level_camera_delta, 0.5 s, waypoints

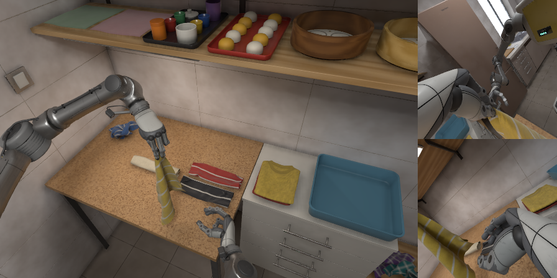R -60 816 450, -80 25 54, 56 0 83, 32, tips 15 27 134, 26 75 135, 7 75 135, -11 44 71. L -197 611 570, 19 96 -22, -59 28 76, 0, tips 17 -43 136, 26 -51 135, 8 -53 136, -11 -47 60. Base. Camera 1806, -4 69 72, 100 5 0

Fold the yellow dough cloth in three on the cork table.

R500500500500500500501t500501500i500499500m500500500r500499500 L499494490484507502500t503477492i496509496m497509495r500500500 B500500500
